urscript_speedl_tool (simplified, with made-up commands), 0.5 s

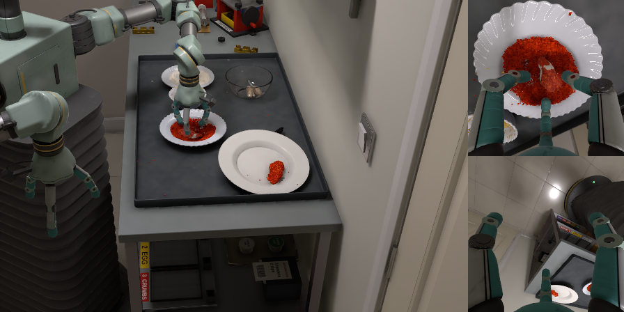R -348 879 1016, 0 100 0, -6 0 100, 142, tips 0 -82 147, 71 41 147, -71 41 147. L -104 1059 1624, 0 100 0, -13 0 -99, 58, tips 0 37 147, 32 -19 147, -32 -19 146. Base. Camera 1108, 2 59 81, 100 -3 0

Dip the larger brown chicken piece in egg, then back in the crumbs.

right: speedl(in_tool([0.000, 0.000, 0.000, 0.00, 0.00, 0.00]), a=5)
right: rq_move(0)
right: set_thumb([0.000, 0.000, 0.000])
right: set_index([0.000, 0.000, 0.000])
right: set_middle([0.000, 0.000, 0.000])
left: speedl(in_tool([0.000, -0.001, 0.038, 0.00, 0.00, 0.09]), a=5)
left: rq_move(170)
left: set_thumb([0.000, -0.012, 0.000])
left: set_index([-0.008, 0.005, 0.000])
left: set_middle([0.007, 0.005, 0.000])
set_base([0.000, 0.000, 0.000])
